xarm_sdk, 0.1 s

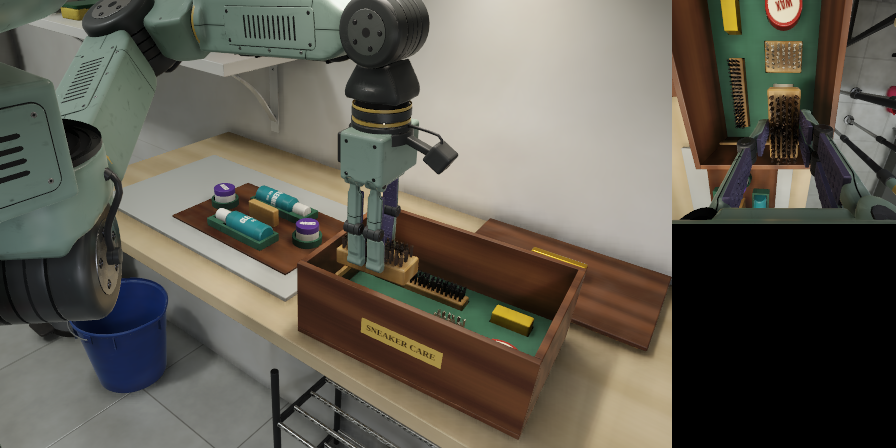R 537 -145 126, 0 -4 -100, -100 -7 1, 37. Base. Camera 72 -437 462, 69 53 -49, 62 -79 3
arm.set_servo_cartesian([536.6, -145.4, 125.8, 179.7, -2.3, -86.0])
arm.set_gripper_position(261)
base.move(0.0, 0.0, 0.0)

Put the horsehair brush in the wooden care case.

arm.set_servo_cartesian([537.1, -146.5, 88.6, 180.1, -2.7, -86.0])
arm.set_gripper_position(0)
